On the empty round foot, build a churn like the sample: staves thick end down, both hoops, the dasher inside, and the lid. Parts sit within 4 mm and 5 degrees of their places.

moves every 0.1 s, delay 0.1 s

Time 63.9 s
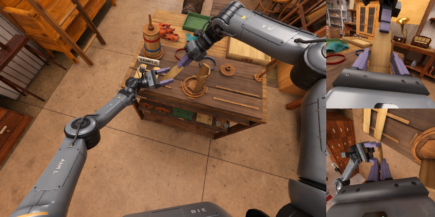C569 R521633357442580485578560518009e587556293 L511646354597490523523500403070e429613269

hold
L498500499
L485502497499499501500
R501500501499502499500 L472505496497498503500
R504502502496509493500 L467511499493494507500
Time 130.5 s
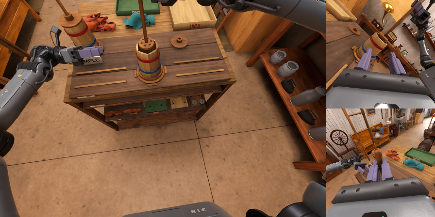C569 R480553364419525553555500584013e598536283 L433605356598504518517443420050e383583258

R500536500
R500544500
R500547500
R500548500e499520507
R500547500
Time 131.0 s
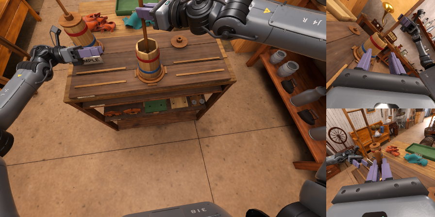C569 R480574364419525553555500584013e599545286 L433605356598504518517443420050e383583258

R500540500499499500500
R500531500
R500519500500500500500
R500509500
hold
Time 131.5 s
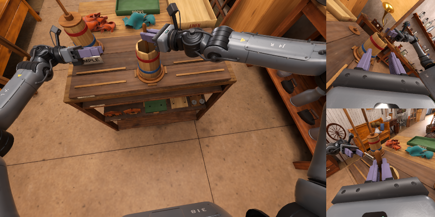C569 R480593364419525552554501584013e598554289 L433605356598504518517443420050e383583258

R500501500
hold
hold
R500501500500500500537
hold
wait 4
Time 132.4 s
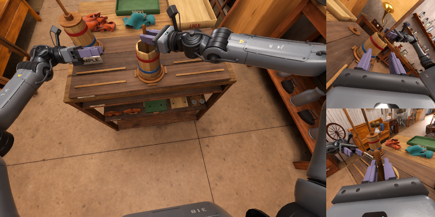C569 R480594364419526552554501584029e598555289 L433605356598504518517443420050e383583258

hold
hold
R503500498
R509500494
R517500490
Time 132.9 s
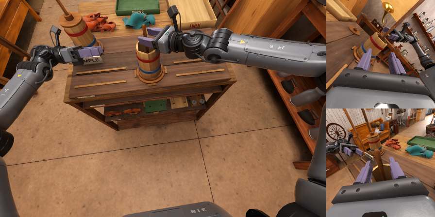C569 R481594363419525552554501584050e599555288 L433605356598504518517443420050e383583258

R524500487
R525501494499501499500e520496488
R522501511498503498500e508494494
R521500532497506497510e498494500
R526502549496509496500
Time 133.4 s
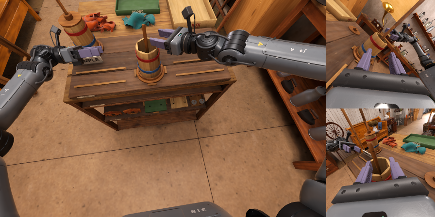C569 R493594364421528555557501582050e608553283 L433605356598504518517443420050e383583258

R531506559495511496500
R535513564494513495500
R535521565493514495500
R534529565494515495500
R532536560495515495500
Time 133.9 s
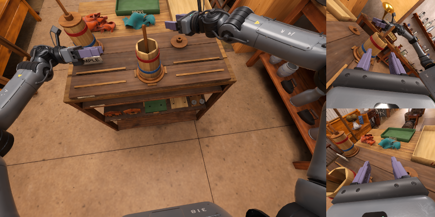C569 R512602397438541567575504566060e598555289 L433605356598504518517443420050e383583258

R529539553495515495500
R523540539495515495500
R514540523495515495500
R508537511496514496500
R504533504497512496500
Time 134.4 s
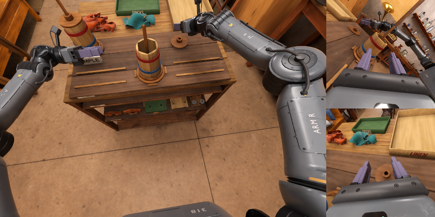C569 R524623419462553576590502543060e578567296 L433605356598504518517443420050e383583258

R502525501498509497500
R501514500499505498500
R500506500
hold
hold
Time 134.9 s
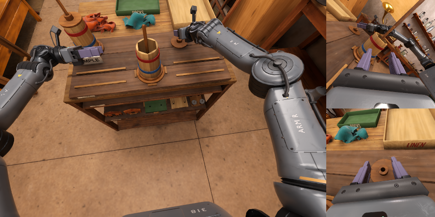C569 R525632420473556578594500533060e571572297 L433605356598504518517443420050e383583258

hold
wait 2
R501504500
R501508500
R500514500
R499518500
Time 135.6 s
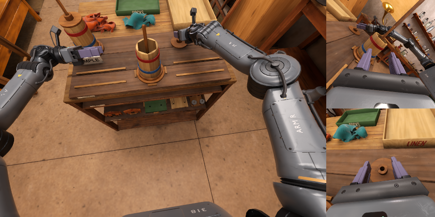C569 R526635420473556578594500533060e571573297 L433605356598504518517443420050e383583258

R499520499
R500519500
R501513501
R500507500500500500462
hold
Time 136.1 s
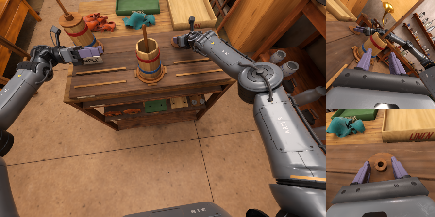C569 R526644420473556578594500533060e567580297 L433605356598504518517443420050e383583258

hold
hold
R500500500
hold
R500498500
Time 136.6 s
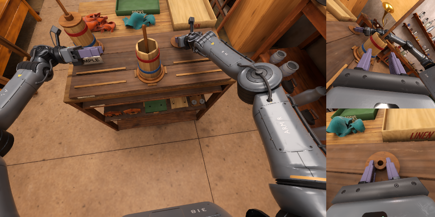C569 R525644420472556578594500533033e567581297 L433605356598504518517443420050e383583258

R500489500
R500476500
R501459501e512469501
R501445501e512461500
R500438501
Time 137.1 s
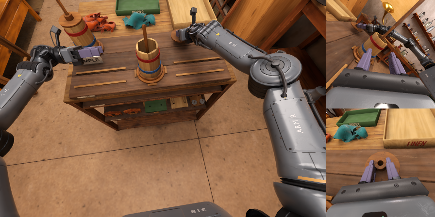C569 R525630420472556578594500533032e571573297 L433605356598504518517443420050e383583258

R500437500
R499438499
R497438496500499500500
R490438488500496500500
R482440478499492500500
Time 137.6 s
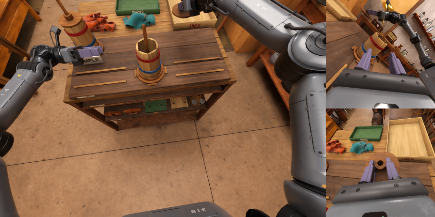C569 R524595418471556578594500535032e574552295 L433605356598504518517443420050e383583258

R473445466498488499500
R465453455498485499500
R461471450499483500500e519475486
R459488448499482500500
R459498448500482500500
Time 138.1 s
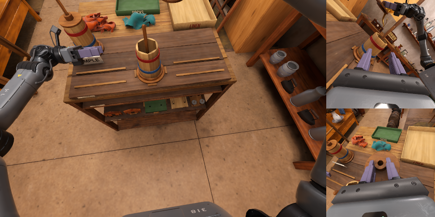C569 R507571396453558567582500558032e582535288 L433605356598504518517443420050e383583258

R459501448500482501500
R461503449500483501500
R463502453501484501500
R471501463501487502500
R480502474500491501500
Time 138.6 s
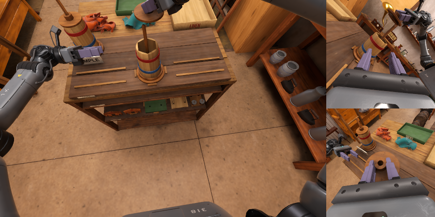C569 R485571369434557550560500580032e589533285 L433605356598504518517443420050e383583258

R489501486500495501500
R495501495
R499501499500499500500
hold
hold
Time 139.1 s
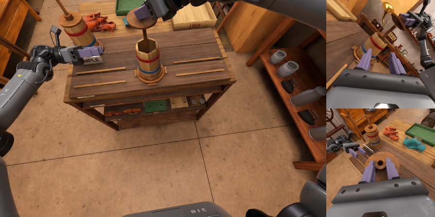C569 R481572363430556545554500584032e589533285 L433605356598504518517443420050e383583258

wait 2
R500501500
R501503499
R501505499
R501506499
R501507500
R500510500e501501500
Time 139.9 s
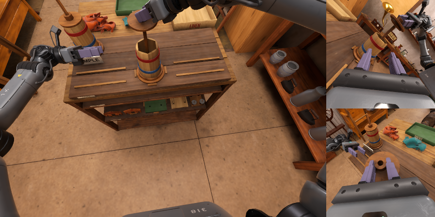C569 R481574363430556545554500584032e590534285 L433605356598504518517443420050e383583258

R500515500
R500520500
R500526500
R500529500
R500529500
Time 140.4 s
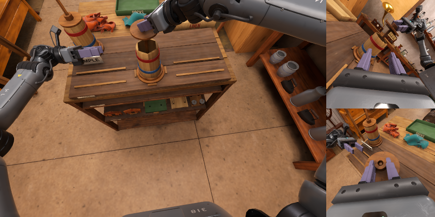C569 R481583363431556545554500584032e591538287 L433605356598504518517443420050e383583258

R500526499
R500520499
R500513500
R500508501
R500503501
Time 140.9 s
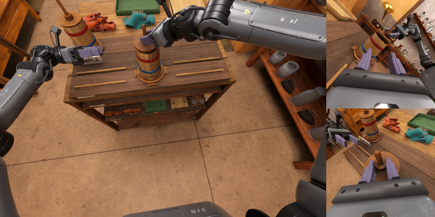C569 R481596363430556545554500584032e591544289 L433605356598504518517443420050e383583258

hold
R500500500
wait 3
R500500500
R501501500
hold
R500502500
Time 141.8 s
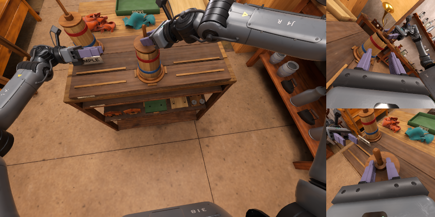C569 R482597363430556545554500584032e591545289 L433605356598504518517443420050e383583258

R500503500
R500504500
R500505500
R500505500
R500504500
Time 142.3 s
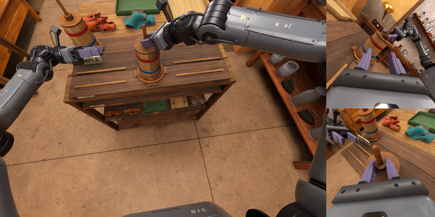C569 R481600363430556545554500584032e591546289 L433605356598504518517443420050e383583258

hold
hold
R500502500500500500528
hold
hold
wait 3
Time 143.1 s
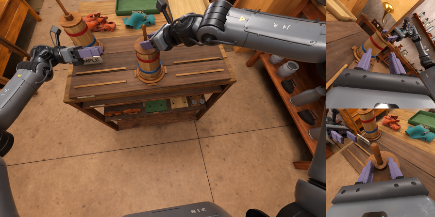C569 R481600363431556545555500584051e591546290 L433605356598504518517443420050e383583258

hold
hold
R505498497
R513494492e513493493
R526489484
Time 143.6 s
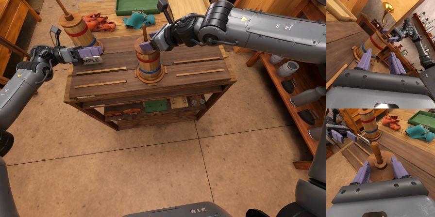C569 R483600362430556545555500584060e592546289 L433605356598504518517443420050e383583258

R539484476
R546482471
R546482471
R536486477
R521491486
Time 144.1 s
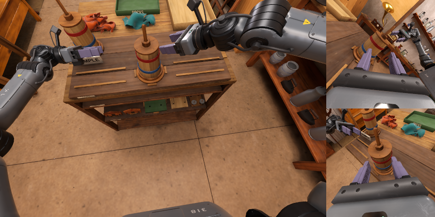C569 R505591348431556546555500584060e613543276 L433605356598504518517443420050e383583258

R509495494
R503499498
hold
R500500500
hold
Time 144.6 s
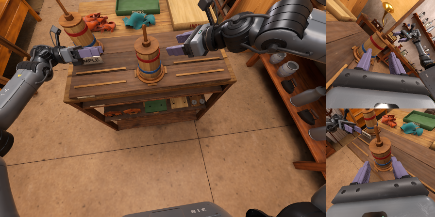C569 R509589345430556545554500584060e619544271 L433605356598504518517443420050e383583258

hold
hold
hold
hold
hold
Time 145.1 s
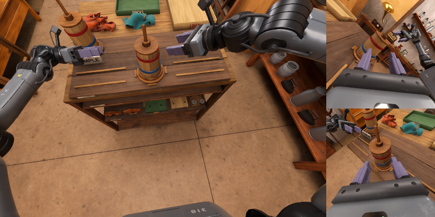C569 R509589345430556545554500584060e619544271 L433605356598504518517443420050e383583258

done
